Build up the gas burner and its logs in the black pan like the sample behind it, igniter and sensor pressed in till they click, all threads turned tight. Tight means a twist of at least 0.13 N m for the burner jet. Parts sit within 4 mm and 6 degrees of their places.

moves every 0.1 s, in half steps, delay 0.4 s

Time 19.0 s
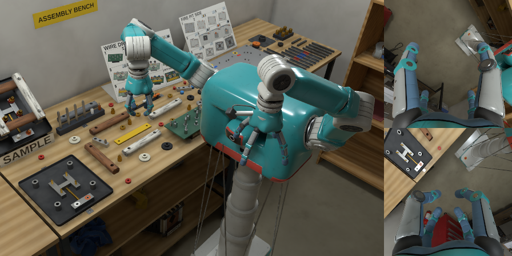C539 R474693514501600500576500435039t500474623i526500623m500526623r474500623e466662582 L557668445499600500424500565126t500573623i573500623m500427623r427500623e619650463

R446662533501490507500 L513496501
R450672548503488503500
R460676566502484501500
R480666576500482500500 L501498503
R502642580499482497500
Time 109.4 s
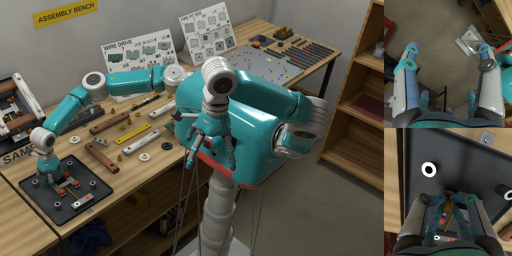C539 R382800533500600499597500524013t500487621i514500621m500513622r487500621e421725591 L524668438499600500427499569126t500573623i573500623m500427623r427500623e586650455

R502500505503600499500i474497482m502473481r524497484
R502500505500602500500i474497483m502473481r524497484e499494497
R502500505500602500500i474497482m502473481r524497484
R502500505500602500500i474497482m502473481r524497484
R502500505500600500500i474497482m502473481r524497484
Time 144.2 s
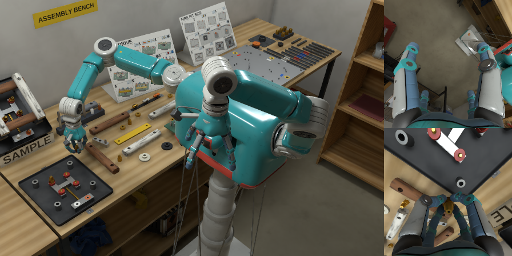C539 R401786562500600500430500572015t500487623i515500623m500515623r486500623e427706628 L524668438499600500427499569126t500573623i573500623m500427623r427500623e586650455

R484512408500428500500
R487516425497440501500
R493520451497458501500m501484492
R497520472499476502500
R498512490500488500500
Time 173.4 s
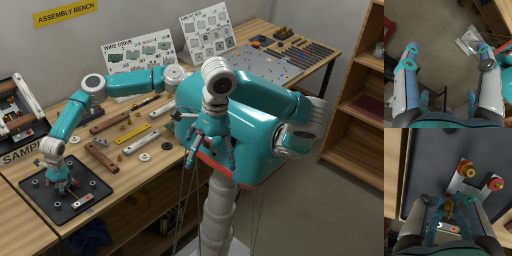C539 R394800522500600500594500534014t500487622i514500622m500514623r487500623e422724586 L524668438499600500427500569126t500573623i573500623m500427623r427500623e586650455

R504496502502584501500e501494498
R504496502502540501500
R504496502500512500500
hold
hold
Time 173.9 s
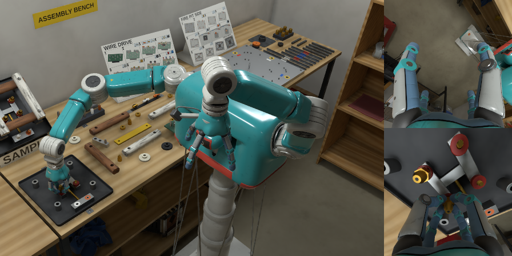C539 R394800522500600499577499436014t500487622i514500622m500515623r487500623e422724586 L524668438499600500427500569126t500573623i573500623m500427623r427500623e586650455

Rt500511494i485500492m500483491r516500491
Rt500501500i499500500m500499500r501500500
R504496502t500499500i501500500m500501500r499500500
Rt500498500i502500500m500502500r498500500
Rt500497499i503500499m500503499r497500499
Rt500494499i507500499m500507499r493500499
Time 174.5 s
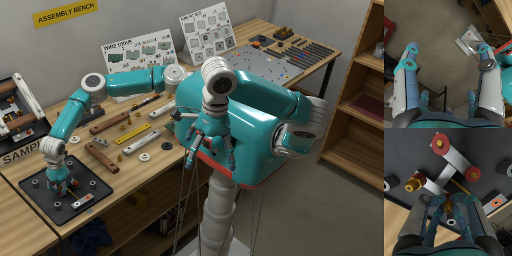C539 R394800522500600500565500424015t500486622i514500622m500515623r487500623e422723586 L524668438499600500427500569126t500573623i573500623m500427623r427500623e586650455

Rt500493500i507500501m500506500r492500500
Rt500496500i505500501r494500500
Rt500498501i503500501
hold
R502486501
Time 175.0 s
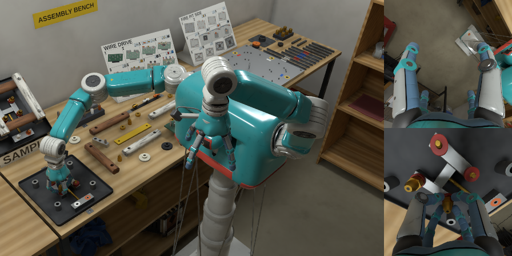C539 R394800522500600500564500423027t500480622i519500622m500520623r481500623e422723586 L524668438499600500427499569126t500573623i573500623m500427623r427500623e586650455

R502466501
R502448510500492500500
R505438528500478500500r501500500
R509444554500456500500
R513464580500434500500
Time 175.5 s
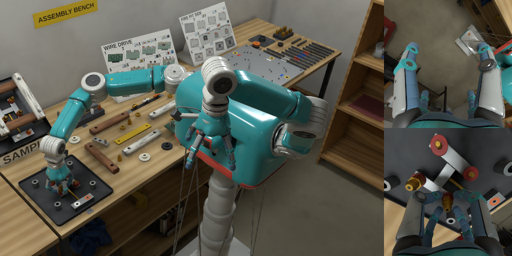C539 R394798522500600500564500423033t500477623i523500623m500523623r476500623e421723586 L524668438499600500427499569126t500573623i573500623m500427623r427500623e586650455

R516480597500418500500
R518488604500414500500
R518490604501414498500
R519492602501414498500
R519496602501414498500
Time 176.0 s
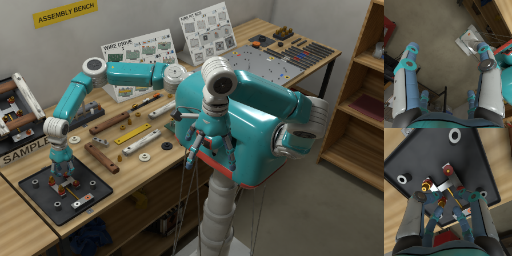C539 R396786536500600500589500455033t500477623i523500623m500523623r477500623e420714600 L524668438499600500427499569126t500573623i573500623m500427623r427500623e586650455

R518496604501414498500
R518496604500412500500
R519496602500412500500
R519498602501412498500
R519498602501412498500
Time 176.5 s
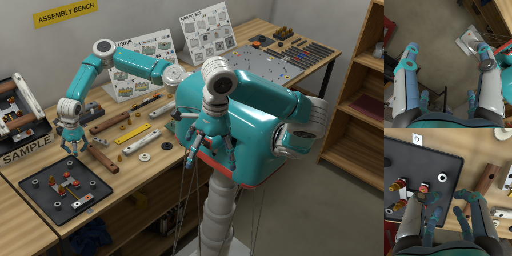C539 R401785565500600500594500535033t500477623i523500623m500523623r477500623e426707626 L524668438499600500427499569126t500573623i573500623m500427623r427500623e585650455

R516496597500418500500
R514496587500428500500
R511498568501442498500
R508498547501458498500
R506498527500474500500
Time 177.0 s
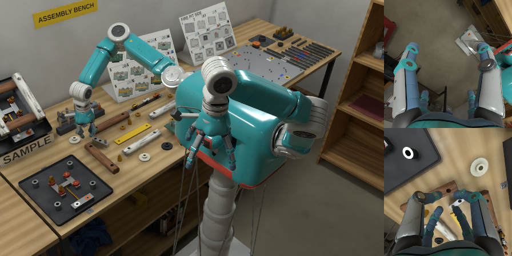C539 R406784593500600500538500593033t500477623i523500623m500523623r477500623e439697645 L524668438499600500427500569126t500573623i573500623m500427623r427500623e585650455

R501498512
hold
hold
hold
hold
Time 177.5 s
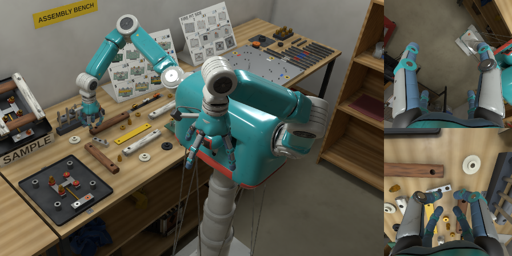C539 R408784607500600500497500600033t500477623i523500623m500523623r477500623e448690652 L524668438499600500427500569126t500573623i573500623m500427623r427500623e586650455

hold
B493500501
B480500501
R507496505 B468500502
B457500502
B448500503
B442500504
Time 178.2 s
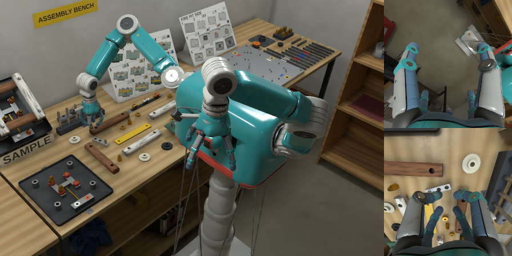C539 R409785608500600500497500600033t500477623i523500623m500523623r477500623e449690653 L524669439499600500427499569126t500573623i573500623m500427623r427500623e586650456

B441500504
B442500503
B446500503
B455500503
B466500503
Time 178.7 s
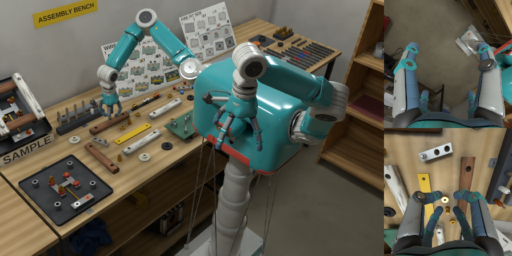C539 R428784628500600500497500600033t500477623i523500623m500523623r477500623e466689671 L545668460499600500427499568126t500573623i573500623m500427623r427500623e604650475

B479500502
hold
hold
hold
hold
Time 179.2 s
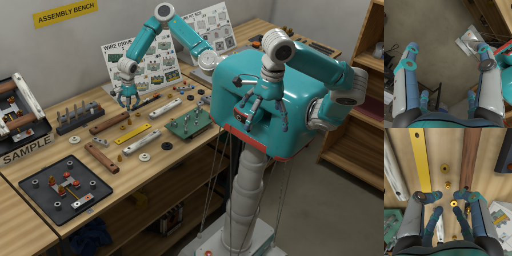C539 R445784645499600500496500600033t500477623i523500623m500523623r477500623e483689689 L563668478499600499427499568126t500573623i573500623m500427623r427500623e622650494

hold
hold
hold
hold
hold
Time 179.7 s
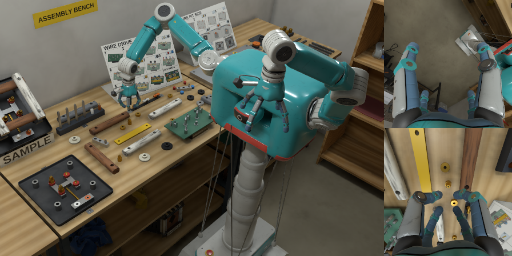C539 R445784645500600500496500600033t500477623i523500623m500523623r477500623e484690690 L563668478499600500427499568126t500573623i573500623m500427623r427500623e624650496

hold
R502518501t500501500m500499500
R501540498
R501564498
R501578498
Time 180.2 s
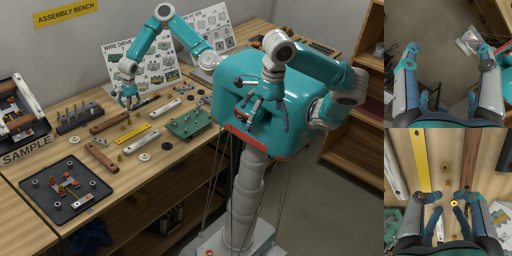C539 R445784645500600500496500600033t500477623i523500623m500523623r477500623e484689690 L563668478499600500427499568126t500573623i573500623m500427623r427500623e624650495

R503572499
R503556499
R502538501
R502526501
hold
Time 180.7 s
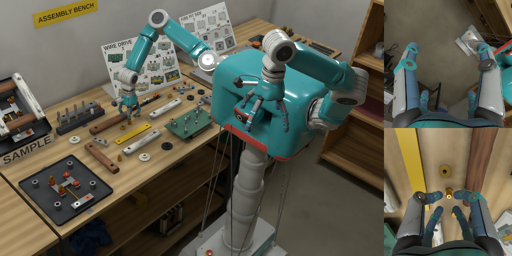C539 R445800644500600500496500600031t500478623i523500623m500522623r477500623e478696687 L563668478499600500427499568126t500573623i573500623m500427623r427500623e624650495

hold
R500498500
hold
Rt500505500i496500500m500496500r503500501
Rt500512500i488500500m500488500r511500501
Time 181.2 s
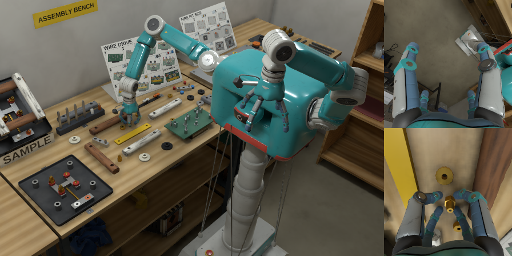C539 R445808644500600500496500600031t500478623i523500623m500522623r477500623e474702684 L563668478499600500427499568126t500573623i573500623m500427623r427500623e624650495

Ri488500500r511500500
Rt500506500i494500500m500494500r506500500
Rt500503499i497500499r503500499
Rt500506496i491500495m500490494r506500496
Rt500510494i485500492m500484491r512500493
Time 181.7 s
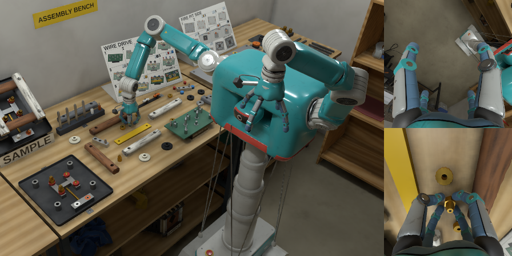C539 R445809644500600500496500600019t500485624i517500624m500517624r482500624e474702684 L563668478499600500427499568126t500573623i573500623m500427623r427500623e624650495

Rt500512493i482500490m500481490r514500492
R502494501t500510495i485500492m500484492r510500495
R502482501t500508496i487500494m500487494r507500497
R500466500
R499448502
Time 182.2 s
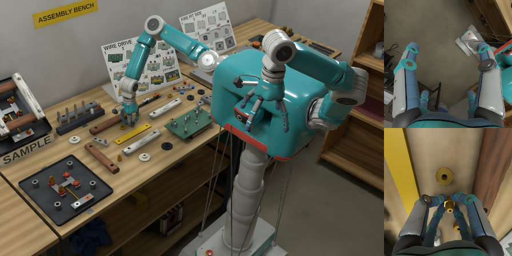C539 R445809644500600500496500600015t500487623i516500624m500516624r488500622e474702684 L563668478499600500427500568126t500573623i573500623m500427623r427500623e624650495

R501432503
R502428501
R500430500t500509496i486500493m501485493r509500496
R500444500t500511495i484500492m501483492r510500495
R502462501t500512494i483500490m501482490r512500494
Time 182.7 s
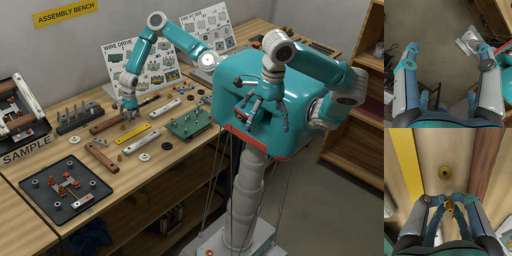C539 R445800644500600500496500600016t500487623i516500624m500516624r487500622e477698686 L563668478499600500427500568126t500573623i573500623m500427623r427500623e624650495

R502480501m501482490
Ri483500491m501482491
Rm501483491
hold
hold
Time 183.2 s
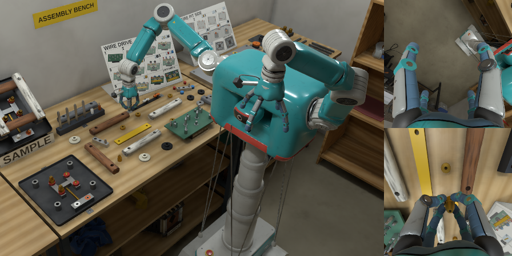C539 R445786644500600500496500600015t500487623i515500624m500515624r488500622e483690690 L563668478499600500427500568126t500573623i573500623m500427623r427500623e624650495

Rm501482491r511500495
Rm501482491 B504500500
Rm501482491 B515500500
Rm501482491 B529500500
Rm501482490 B541500500
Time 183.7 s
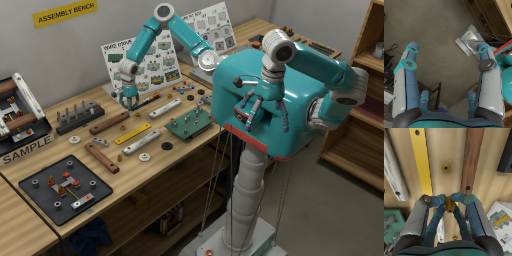C539 R445785644500600500496500600015t500487623i516500623m500515624r488500622e483690690 L563668478499600500427500568126t500573623i573500623m500427623r427500623e624650495

Rm502482490 B550500500
Rt500508496i487500494m502487493r506500497 B554500500
Rm502487493 B551500500
Rm502486493 B545500500
Rm502486493 B535500500
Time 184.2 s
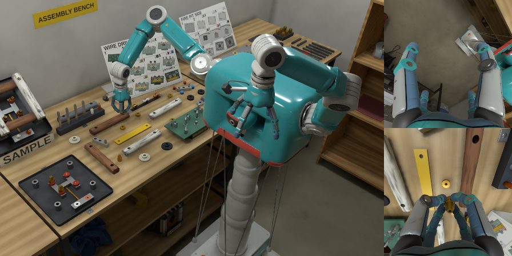C539 R435785633500600500496500600015t500487623i516500623m500515624r488500623e475690681 L552668467499600500427499568126t500573623i573500623m500427623r427500623e616650486

Rm502486493 B520500500
Rm502486493
Rm502486493
Rm502486493
Rm502486493
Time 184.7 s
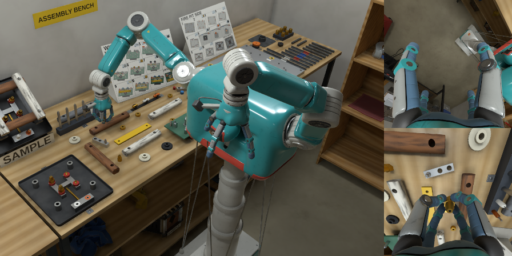C539 R419786616500600500496500600016t500487624i516500624m500516624r487500623e458690663 L535669449499600500427500568126t500573623i573500623m500427623r427500623e599650468

Rm502486493
Rm502486493
Rm502486493
Rm502486493r506501497
Rm502486493
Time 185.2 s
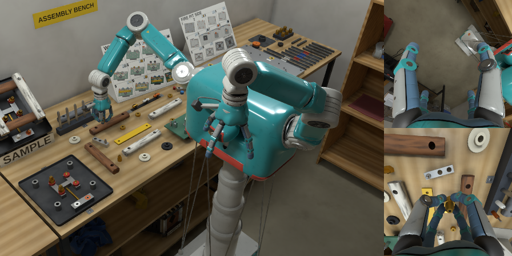C539 R419786616500600500496500600016t500487624i516500624m500516624r487500623e457690661 L535668449499600500427499568126t500573623i573500623m500427623r427500623e597650467

Ri486501493m502486493
R499498493500494500500m502486493 B500500500
R494496480500486500500t501509495m502486493
R485496459500474500500m502486493r505501498
R477498438500460500500m502486493
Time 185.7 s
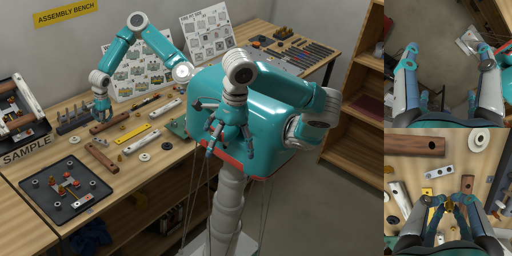C539 R419786616500600500496500600016t500487624i516500624m500516624r487500623e457690662 L536668449499600500427500568126t500573623i573500623m500427623r427500623e597650467

R472500420500446500500m502486493
R466498404500436500500m502486493
R462498394500432500500m502486493
R461498391500430500500m502486493
R462498392500428500500i486501493m502486493r505501498
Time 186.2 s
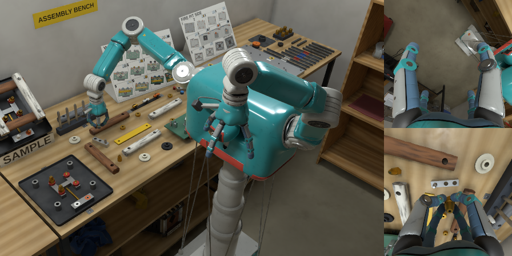C539 R415785605500600500471500596016t500487623i516500623m500516624r487500623e452694658 L536668449499600500427499568126t500573623i573500623m500427623r427500623e597650467

R462498392498428499500i486501493m502486493r505501498e459542410
R462502394497430501500i486501493m502486493r505501498e467534405
R463506396499430502500i486501493m502486493
R467510405500436500500i486501493m502486493r505501498
R471512417499444502500m502485492r506501497
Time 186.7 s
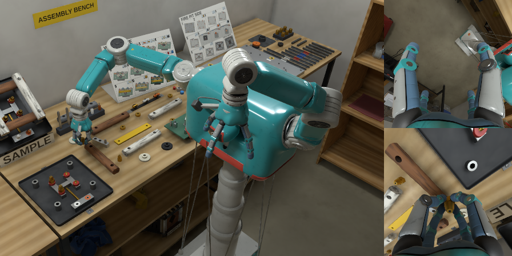C539 R404786575500600500418500557016t500487623i516500623m500516624r487500623e437709639 L536668449499600500427500568126t500573623i573500623m500427623r427500623e597650467

R478516440499458502500i485501492m503485492r506501497
R487520464499474502500m503485492r506501497
R495516482499486502500i486501493m503486493r505501498
Ri486501493m503486493r505501498
Ri486501493m503486493r505501498
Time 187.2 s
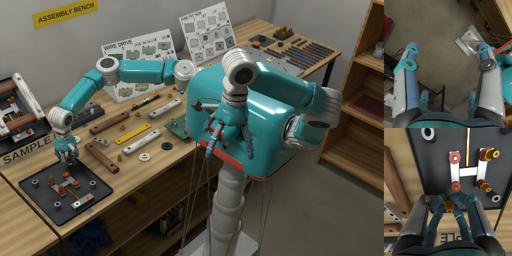C539 R395789549500600499400500502016t500487623i515500623m500516624r487500623e431719613 L536668449499600500427499568126t500573623i573500623m500427623r427500623e597650467

Ri486501493m503486493r505501498
Ri486501493m503486493
Ri486501493m503486493r506501498
R501500503i486501493m503486493r506501498
R501512503i486501493m503486493r506501498
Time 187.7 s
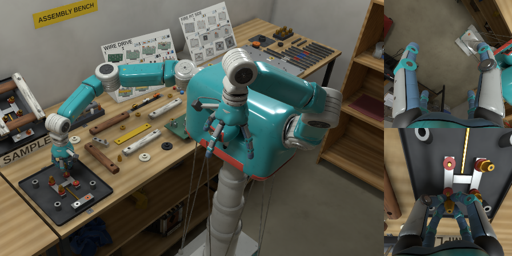C539 R393792545500600499400500492016t500487623i515500623m500516624r487500623e431722606 L536668449499600500427499568126t500573623i573500623m500427623r427500623e597650467

R503522503i486501493m503486493r505501497
R503522503i486501493m503486493r505501497
R501518503i486501493m503486493r505501497
R501514503i486501493m503486493r505501498
R501512503i486501493m503486493r505501498
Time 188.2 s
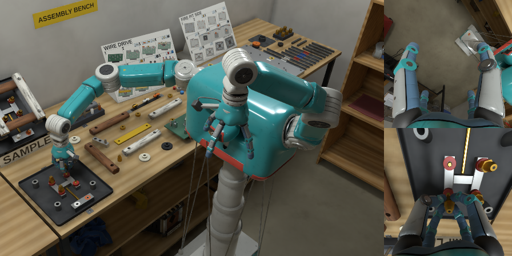C539 R393794546500600499400499492016t500487623i515500623m500516624r487500623e431723606 L536668449499600500427499568126t500573623i573500623m500427623r427500623e597650467

R502506501i486501493m503486493r505501498
Ri486501493m503486493r506501498
R502502501501500498500t501510495i485501492m503485492r507501497
Rt501511494i484501491m503483491r509501496
Rt501512494i482501490m503482490r510501495
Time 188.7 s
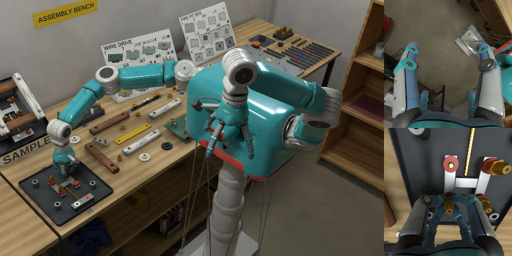C539 R393799546499600499400499493016t500487623i515500623m500516623r487500623e431726605 L536668449499600500427499568126t500573623i573500623m500427623r427500623e597650467

R502500501500508500500t501514493i480501489m503478488r514501493
R502500501500546500500t501521487i472501481m503470479r523501485
R501500498500586500500t501523485i469501478m503467476r526501482
R501500498500604500500t501523485i469501478m503467476r526501483
R501500498500610500500t501522485i469501478m503468476r526501483
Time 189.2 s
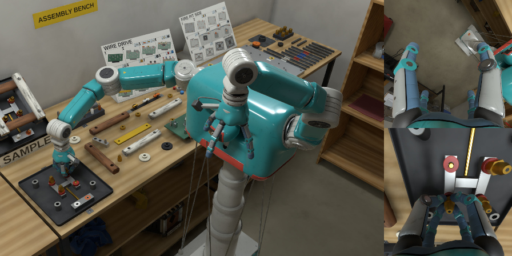C539 R393799546500600499400500493015t500487623i515500623m500515623r487500623e432726605 L536668449499600500427499568126t500573623i573500623m500427623r427500623e597650467

R499500497500610500500t501522485i469501478m503468477r526501483
R498500499500608500500t501522485i469501478m503468477r526501483
R498500499500608500500t501522485i469501478m503468477r526501483
R498500499499610502500t501522485i469501478m503468476r526501482
R497500501499610502500t501522485i469501478m503468476r526501482
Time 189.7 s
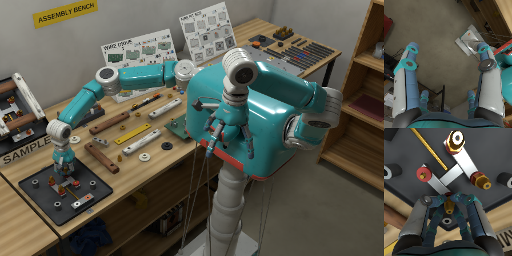C539 R394799545500600500429500570014t500488623i514500623m500515623r488500622e432726604 L536668449499600500427499568126t500573623i573500623m500427623r427500623e597650467

R497500501500608500500t501522485i469501478m503468476r526501482
R497500501500608500500t501522485i469501478m503468477r526501483
R497500503500610500500t501522485i469501478m503468477r526501483
R497500503500610500500t501522485i469501478m503468476r526501482
R498500504500610500500t501522485i469501478m503468476r526501482
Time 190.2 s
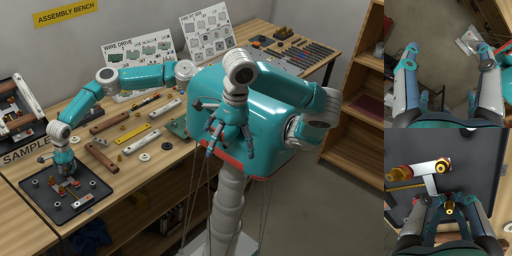C539 R393799545500600499523501597014t500488623i514500623m500515623r488500622e432726604 L536668449499600500427499568126t500573623i573500623m500427623r427500623e597650467

R498500504500608500500t501522485i469501478m503468476r526501482
R498500504500610500500t501522485i469501478m503468477r526501483e500494500
R500500504500610500500t501522485i469501478m503468477r526501483
R500500504500608500500t501522485i469501478m503468477r526501483
R500500504500608500500t501522485i469501478m503468477r526501483
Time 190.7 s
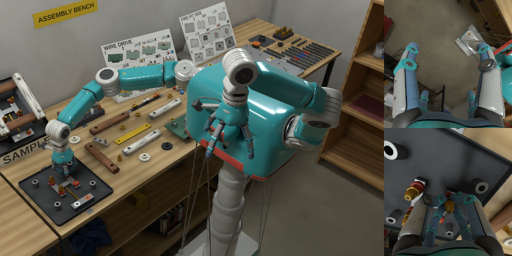C539 R393799545500600499595500531014t500488623i514500623m500515623r488500622e432727604 L536668449499600500427499568126t500573623i573500623m500427623r427500623e597650467

R500500504500610500500t501522485i469501478m503468476r526501483
R502500505501610498500t501522485i469501478m503468476r525501483
R502500505501608498500t501522485i469501478m503468476r525501483
R503500503500608500500t501522485i469501478m503468476r526501483
R503500503500602500500t501522485i469501478m503468476r525502483
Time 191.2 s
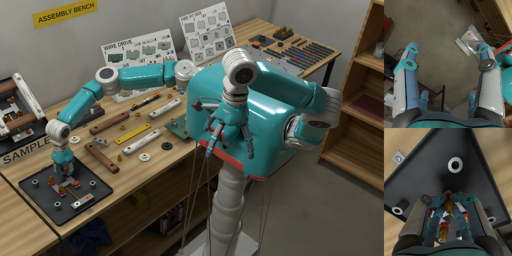C539 R392799545500600499576499434014t500488623i514500623m500515623r488500622e432726604 L536668449499600500427499568126t500573623i573500623m500427623r427500623e597650467

R503500503500564500500t501522485i469501478m503468476r525502483
Rt501522485i469501478m503468476r525502483
Rt501522485i469502478m503468476r525502483
Rt501522485i469502478m503468476r525502483
Rt501517490i476501485m502474484r520501488
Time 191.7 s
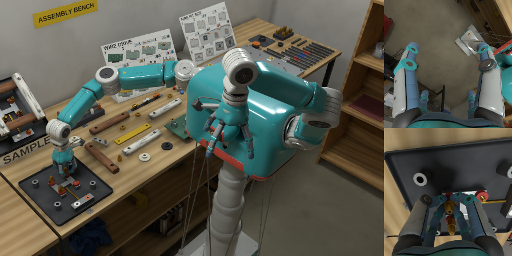C539 R393799546500600499489499401014t500488623i514500623m500515623r488500622e431726605 L536668449499600500427499568126t500573623i573500623m500427623r427500623e597650467

Rt500506497i491501496m501490496r507500497
Rt500499500i501500500m500501500r499500500
Rt500498500i502500500m500502500r498500500
Rt500497500i502500500m500503500r497500500
Rt500496500i503500500m500503500r496500500
Rt500494500i505500500m500505499r493500500
R502496501500500500500i503500500r495500500
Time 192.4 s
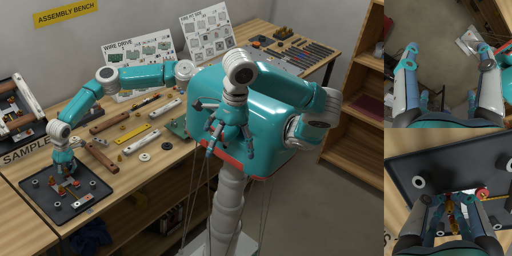C539 R393799546500600499485499401017t500486623i516500623m500517624r486500623e431725605 L536668449499600500427499568126t500573623i573500623m500427623r427500623e597650467

Ri502500500m500501500
hold
R500498500500492500500
R501498498500456500500
R502496496500416500500
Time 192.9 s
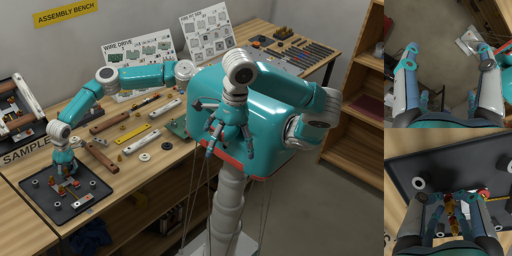C539 R393800546500600499485499401029t500480623i521500623m500522623r480500623e432726605 L536668449499600500427499568126t500573623i573500623m500427623r427500623e597650467

R502496496500398500500
R502496501500394500500
R501496503500394500500
R501496503500394500500
R502498501500396500500
